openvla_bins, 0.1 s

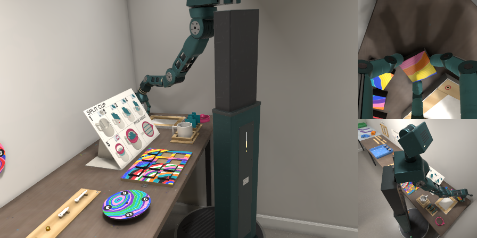R -241 -27 1901, 6 94 33, 97 3 -25, 50, tips 0 -35 152, 27 16 151, -29 17 152. Base. Camera 602, -6 -94 -33

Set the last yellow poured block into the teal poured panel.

128 122 125 129 129 130 61 128 128 128 128 128 128 128 128 128 128 128 128
